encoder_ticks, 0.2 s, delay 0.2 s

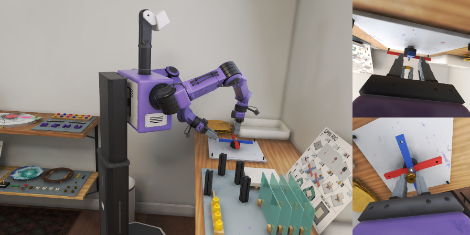R joints 118 14 39 78 -24 -71 -84, 566 -115 116, -5 5 -100, -62 -78 0, 26. L joints 96 19 55 121 -152 -71 130, 464 -53 81, 72 -44 -53, 52 85 0, 40. Torso joints 744. Base. Camera -494 -1383 666, 45 85 -29, 89 -45 5
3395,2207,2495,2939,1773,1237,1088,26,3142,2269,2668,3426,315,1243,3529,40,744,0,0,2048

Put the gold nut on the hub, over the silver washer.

3368,2203,2486,2932,1754,1267,1077,0,3118,2235,2669,3358,304,1271,3524,40,744,0,0,2048
